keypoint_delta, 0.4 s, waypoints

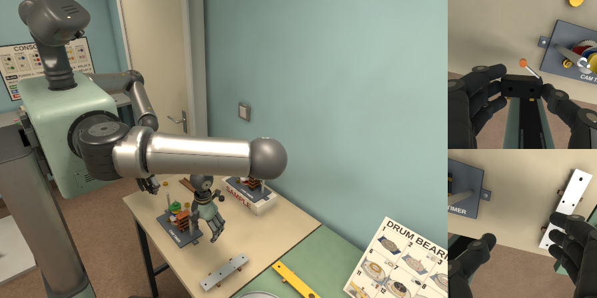R -64 789 711, 3 100 -1, 88 -3 -48, 65, tips 0 -42 145, 23 41 146, 0 41 147, -23 41 147. L -320 797 956, 1 100 1, 76 0 -65, 46, tips 0 31 145, 23 -28 146, 0 -32 147, -23 -27 146. Base. Camera 939, 0 53 85, 100 0 0

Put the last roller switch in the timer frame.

R552538439510501521488501476t500500500i500500500m500501500r500500500 L528479478495501524502501479t500493499i500502500m500508499r500502500 B500500500
